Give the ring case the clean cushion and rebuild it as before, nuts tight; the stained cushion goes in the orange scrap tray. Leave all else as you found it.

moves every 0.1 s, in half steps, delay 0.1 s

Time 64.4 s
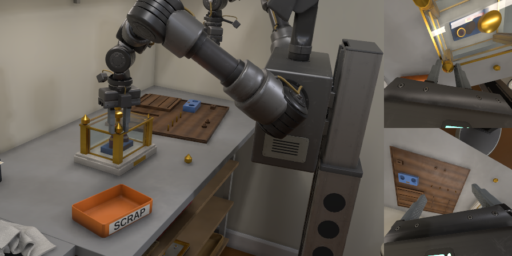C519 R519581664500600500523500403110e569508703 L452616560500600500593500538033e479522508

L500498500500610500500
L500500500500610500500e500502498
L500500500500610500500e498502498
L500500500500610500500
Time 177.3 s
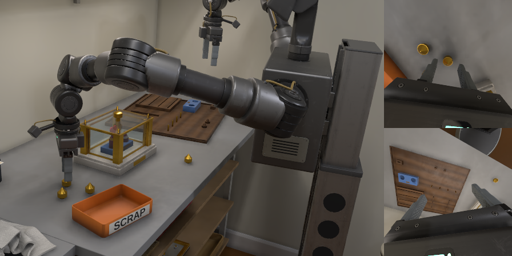C519 R519581664500600500523500403110e569508703 L422636534500600500464500593050e469546497

L521400542500482500500e521438524
L525404551500480500500e525430537
L527410557500476500500e526434543
L532432564500472500500e522446548
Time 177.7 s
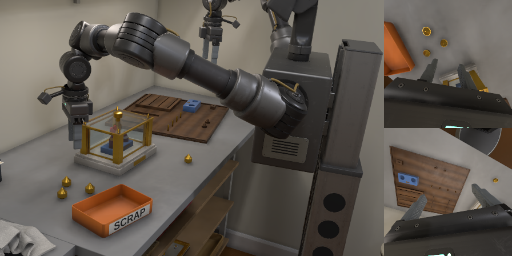C519 R519581664500600500523500403110e569508703 L427615544499600500451500587050e474532504

L538454574500468498500e516462550
L541476586500464498500e511476555
L544492593502462500500e507486558
L546500595502460500500e504496560
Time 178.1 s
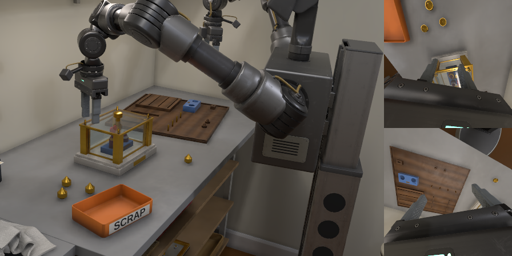C519 R519581664500600500523500403110e569508703 L434606558500600500434500575050e476527512

L544498591500462500500e508496562
L539498582500466500500e512492561
L535500570502470500500e508496551
L525500551502478500500
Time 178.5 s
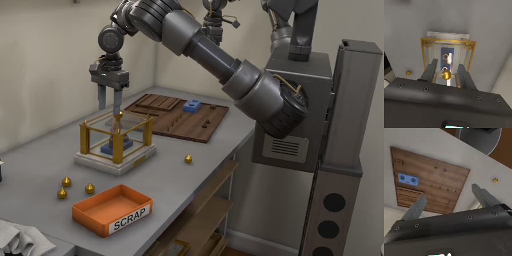C519 R519581664500600500523500403110e569508703 L444606578499600500416500554050e478525526

L516500532502486498500
L508500515
L503500506500498500500
L500500500
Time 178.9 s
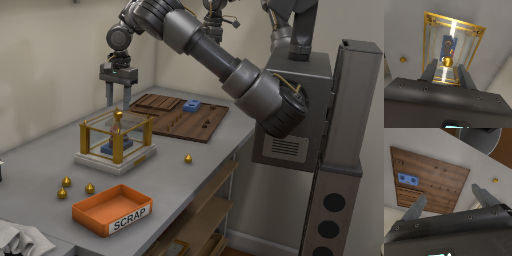C519 R519581664500600500523500403110e569508703 L448606586500600500410500543050e479526532

hold
hold
hold
hold
L500516500500500500494
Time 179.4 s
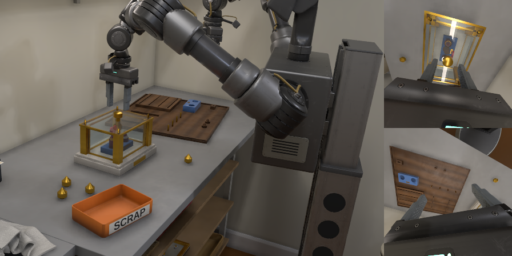C519 R519581664500600500523500403110e569508703 L448606586500600500410500543050e479526532

L502532500
L500534500
L500526500
hold
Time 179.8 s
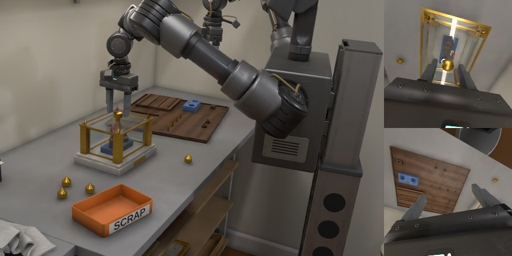C519 R519581664500600500523500403110e569508703 L448613586500600500410500543050e477529531

hold
L500500500
hold
hold
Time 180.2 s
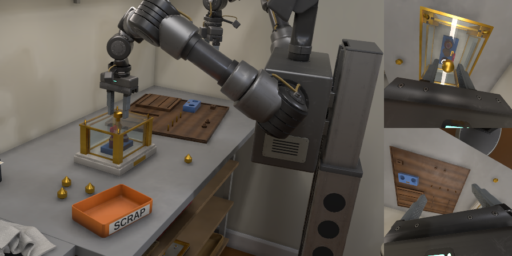C519 R519581664500600500523500403110e569508703 L448613586500600500410500543044e477530531

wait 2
L502500500500500500476
hold
L500500500
hold
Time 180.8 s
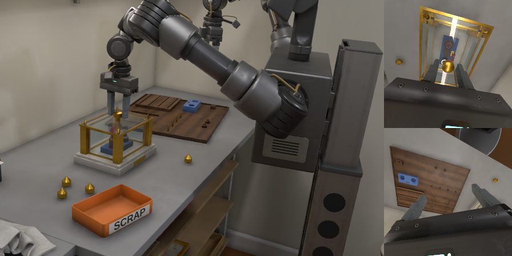C519 R519581664500600500523500403110e569508703 L448613586500600500410500543034e477530531

hold
hold
L500492500
L500480500500500500490
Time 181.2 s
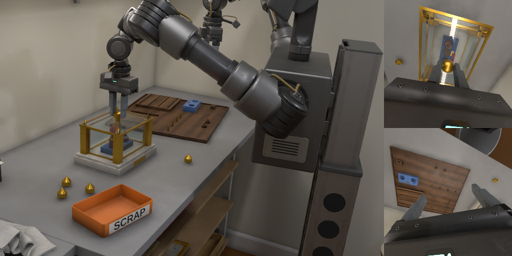C519 R519581664500600500523500403110e569508703 L448613586500600500410500543027e477530531

L502468498
L505466495
L520470485
L542482468e508476455
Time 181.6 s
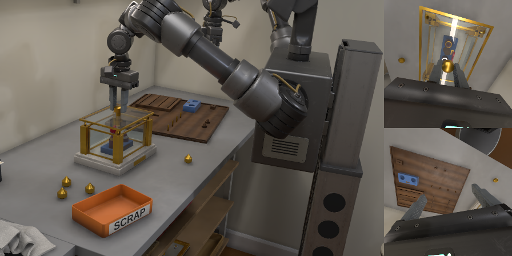C519 R519581664500600500523500403110e569508703 L448608586500600500410500543027e478527531

L557492455e513468440
L564498448e514472436
L572498445e511480430
L579498440e511486424
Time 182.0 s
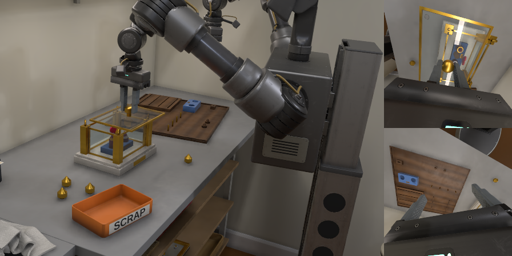C519 R519581664500600500523500403110e569508703 L459606577499600500410499543027e480521519

L579498438e511488428
L573500440500502498500e512492436
L566504447e512496448
L561506454
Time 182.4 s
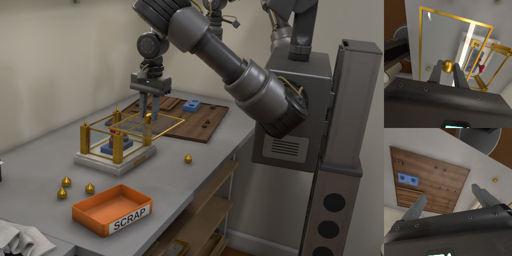C519 R519581664500600500523500403110e569508703 L477606563499600501410499544027e483518501

L552518461
L540536469
L526562481
L511590491
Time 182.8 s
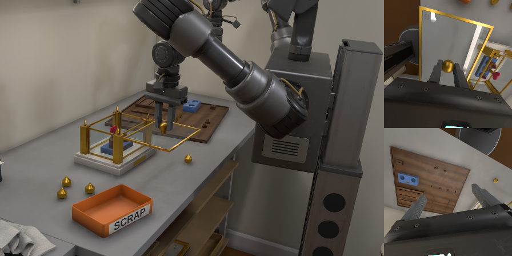C519 R519581664500600500523500403110e570508703 L486610555499600500410499544027e483520496

L502604498
L500602502
L502588502
L502566500
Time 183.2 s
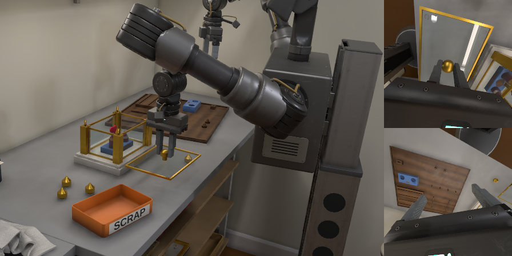C519 R519581664500600500523500403110e570508703 L488634554500600500410500544027e471538502

L500544500
L500528500
L500516500
L500506500
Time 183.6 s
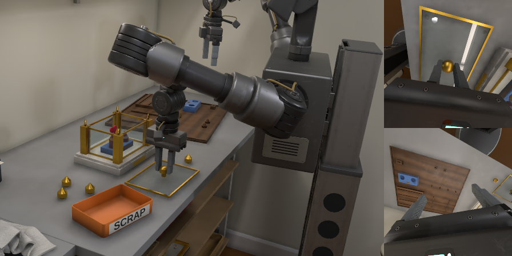C519 R519581664500600500523500403110e570508703 L488643554500600500410500544027e469544504

hold
hold
L502500500500500500540
hold
hold
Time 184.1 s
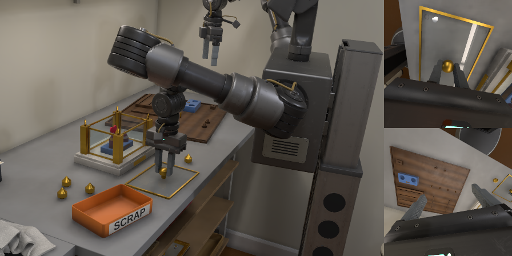C519 R519581664500600500523500403110e570508703 L488644554500600500410500544028e468545504

hold
hold
hold
L500486500
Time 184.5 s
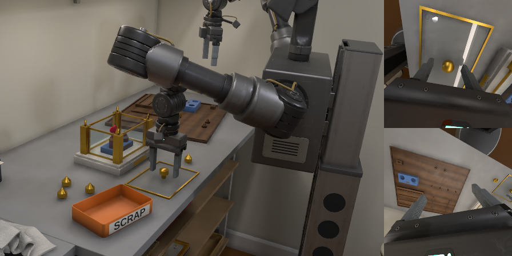C519 R519581664500600500523500403110e570508703 L488644554500600500410500544067e468545504

L500462500
L493440505
L481424512
L469414524
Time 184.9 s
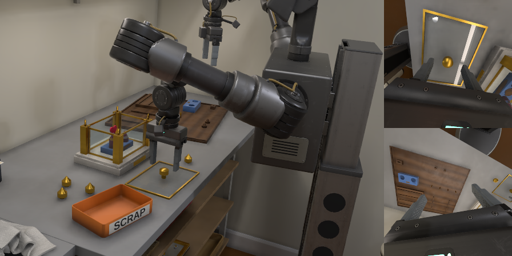C519 R519581664500600500523500403110e570508703 L487636555500600500410500544067e471539502

L458408532e532436502
L449414541
L440428548
L430452555
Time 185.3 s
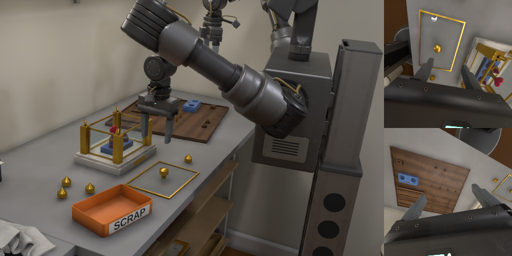C519 R519581664500600500523500403110e569508703 L479617561500600500410500544067e477527503

L423478560500498500500
L423494558
L430500553e498506567
L438502548e500506564
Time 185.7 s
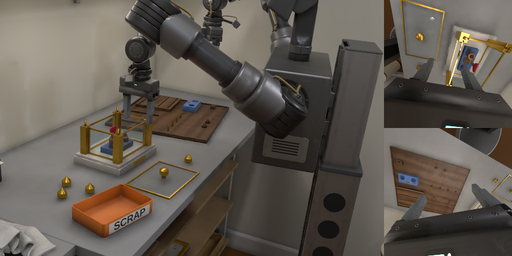C519 R519581664500600500523500403110e569508703 L461610575501600500410501543067e477526519

L445502543e500510561
L452506536e499512553
L461508529
L476506517
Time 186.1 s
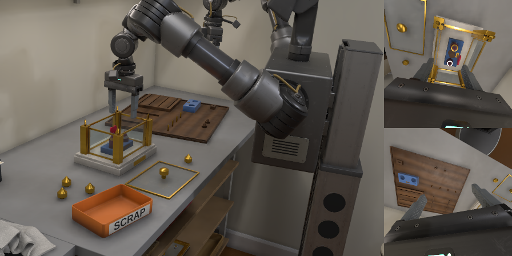C519 R519581664500600500523500403110e570508703 L451611583501600500410501543067e477527528

L491502505
L498500500
hold
hold
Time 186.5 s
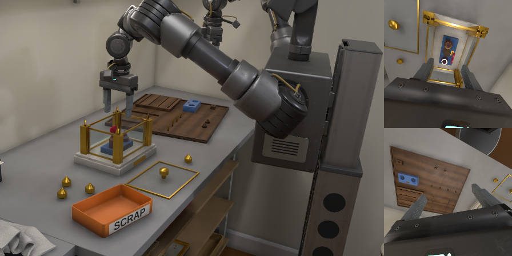C519 R519581664500600500523500403110e569508703 L448611586500600500410500543067e477528531

hold
hold
hold
L502526502500498500500
L502554502
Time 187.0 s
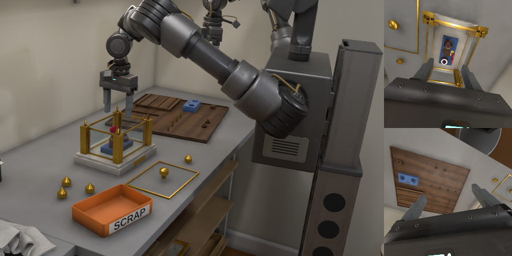C519 R519581664500600500523500403110e569508703 L448614586500600500410500543067e477530531

L500570502
L500570502
L500570500
L502568498
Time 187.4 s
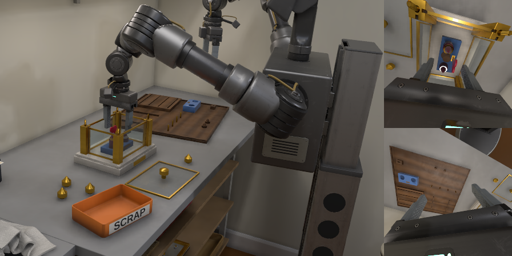C519 R519581664500600500523500403110e569508703 L448627586500600500409500542067e473537532

L502556500
L500542500
L500524500
hold
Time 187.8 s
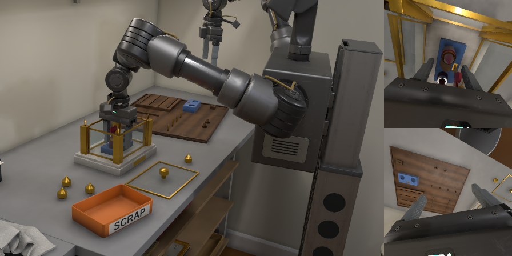C519 R519581664500600500523500403110e569508703 L448638586500600500409500542067e469546532

hold
hold
hold
L498500500500500500482
hold
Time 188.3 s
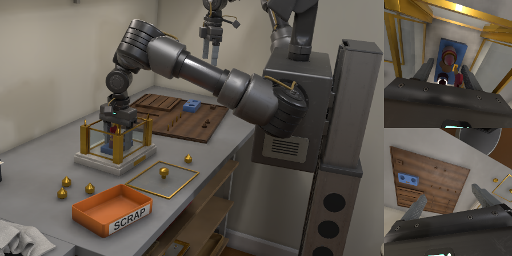C519 R519581664500600500523500403110e569508703 L448638586500600500409500543067e469546532

hold
hold
L502498500
L502488500500500500494e506486501
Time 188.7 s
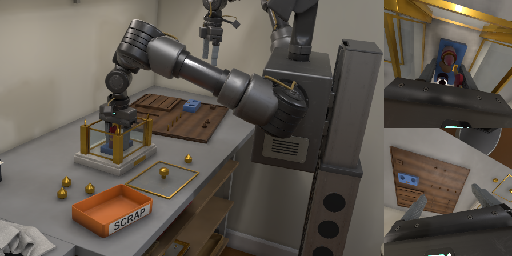C519 R519581664500600500523500403110e569508703 L448638586500600500409500542053e469546532

L500474500
L500458500
L500442500
L500418500
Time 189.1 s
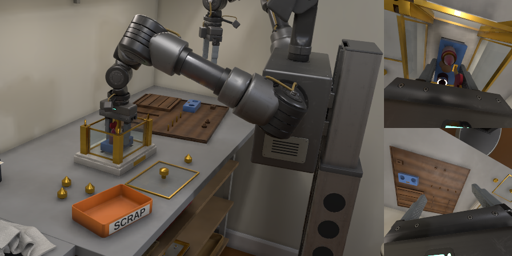C519 R519581664500600500523500403110e570509703 L448632586500600500409500543053e472540532

L501400496
L503402490
L505422477500502500500e526446483
L506448455500504500500
